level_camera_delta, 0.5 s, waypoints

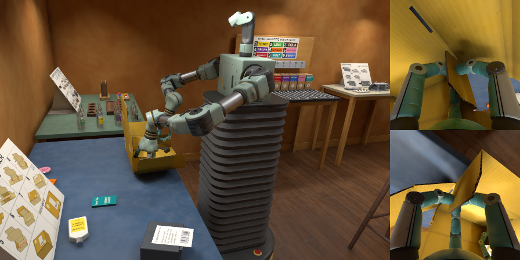R -172 607 1444, -32 94 -12, 35 0 -94, 0, tips 0 -9 132, 5 5 132, -6 5 132. L -210 630 1169, -20 98 -6, 32 0 -95, 0, tips 0 10 131, 4 -5 132, -6 -5 132. Base. Camera 660, 2 35 94, 100 -5 0

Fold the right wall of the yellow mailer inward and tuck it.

R492505495504500491515t500518485i479486475m523486476 L500503500500501499509t500483487i482513480m520513480 B500500500
